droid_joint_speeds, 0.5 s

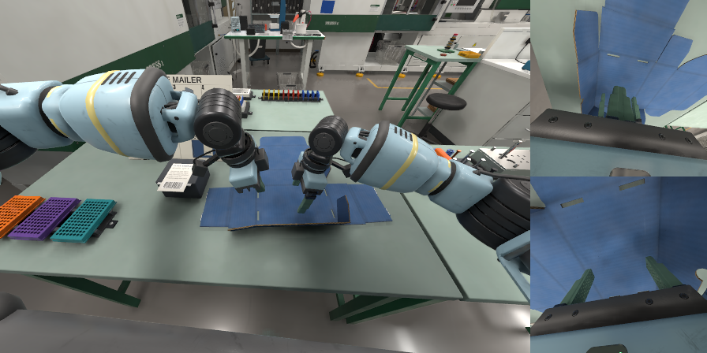R joints 104 25 -79 90 84 -88 -32, 529 -66 42, -2 17 -99, -99 -11 0, 92. L joints 130 31 -98 111 92 -68 -2, 480 45 126, 17 -27 -95, 98 14 14, 0. Torso joints 404. Base. Head 5 46. Camera 195 7 460, 69 6 -72, 9 -100 0

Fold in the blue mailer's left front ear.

[-0.12, -0.02, -0.06, -0.07, -0.10, 0.11, -0.05, 0.16, 0.05, -0.12, -0.35, 0.66, -0.51, -0.29, 0.84, 1.00, 0.000, 0.000, 0.000, 0.000, 0.00, 0.00]
